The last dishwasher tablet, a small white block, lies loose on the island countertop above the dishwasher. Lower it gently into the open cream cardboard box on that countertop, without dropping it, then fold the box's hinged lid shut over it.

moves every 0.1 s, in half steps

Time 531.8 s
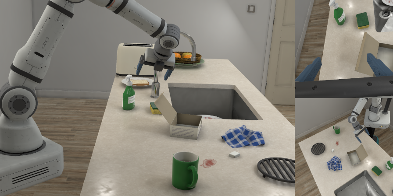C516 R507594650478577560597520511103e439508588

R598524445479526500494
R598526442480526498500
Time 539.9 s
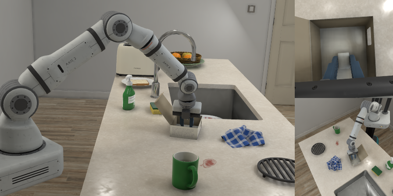C516 R543651659507594534598500480025e471541607

R500500500500500500513
hold
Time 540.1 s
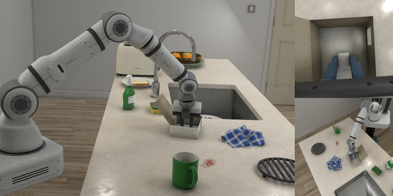C516 R543651659507594534598500480030e471541607

hold
hold
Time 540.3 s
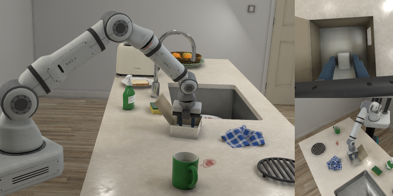C516 R543651659507594534598500480038e471541607

hold
R500488497
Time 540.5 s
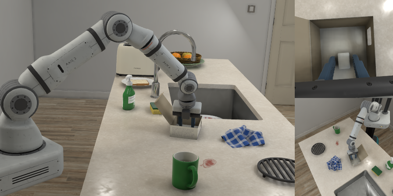C516 R543651659507594534598500480038e471541607

R498474496
R493450496498500499500
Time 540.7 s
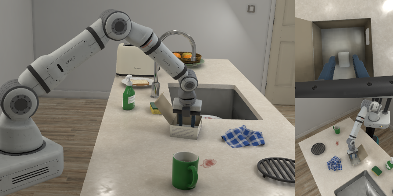C516 R543649659507594534598500480038e470539607

R487428497498500499489
R470416503495502496500
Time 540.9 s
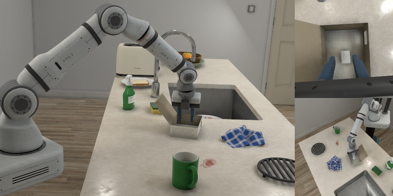C516 R541639658508594533598499479038e467535606

R455416511494504492479
R445420521494506489500
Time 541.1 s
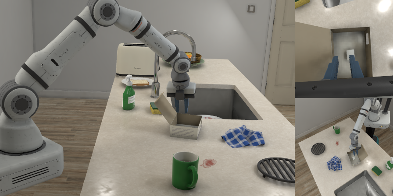C516 R537632659511594531597496478024e460528605

R441424522491506489485
R436428521491506489500
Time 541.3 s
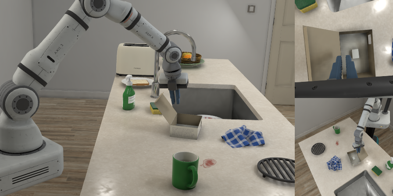C516 R531624662516595528597491476009e452521605

R435432523491506489500
R428446519492504491500
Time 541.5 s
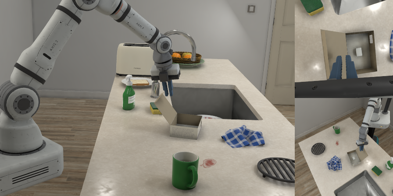C516 R524616664521595524596486474008e444515605

R423466515494504492500
R423488512495504493500
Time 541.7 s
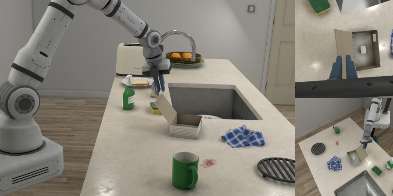C516 R513612666525594521594481473008e437511604

R427506510494502495503
R452532509495502496503
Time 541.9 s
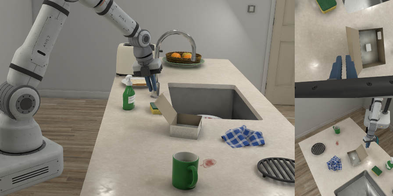C516 R506613667527594519594478473011e431509603

R483554507497502497503
R506566505498502499496
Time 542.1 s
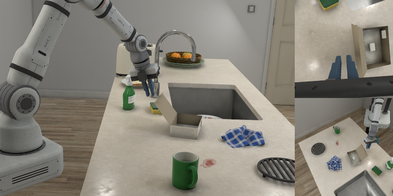C516 R505620668528594518593477472011e432510605

R516564503498500499500
R514552502498500499500
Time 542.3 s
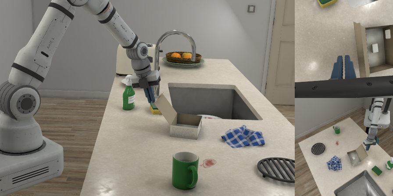C516 R507627668529594517593477472005e435512608

R510538501
R506522500
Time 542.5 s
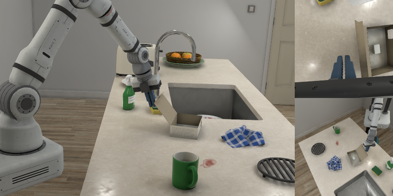C516 R508631668529594517593476472005e438514610

hold
hold
hold
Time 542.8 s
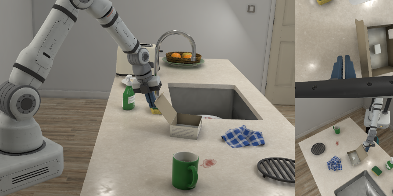C516 R508631668529594517593476472005e438515611

R510486498
R520474496
